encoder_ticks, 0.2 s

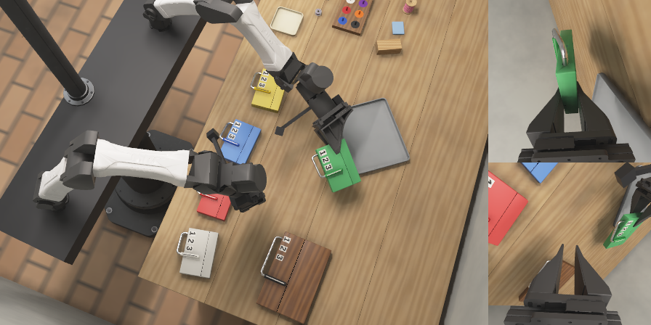R joints 21 36 68 49 82 70, 523 -52 156, 36 30 -88, 64 61 47, 18. L joints 8 52 87 -31 72 79, 682 113 99, 85 -44 -29, -22 22 -95, 20. Camera 698 -394 1372, -16 28 -95, 91 42 -3
2287,2458,2818,2611,2976,2841,18,2144,2641,3039,1694,2863,2943,20

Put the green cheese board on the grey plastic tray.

2289,2389,2930,2566,2993,2843,18,2086,2683,2907,1838,2851,2907,10
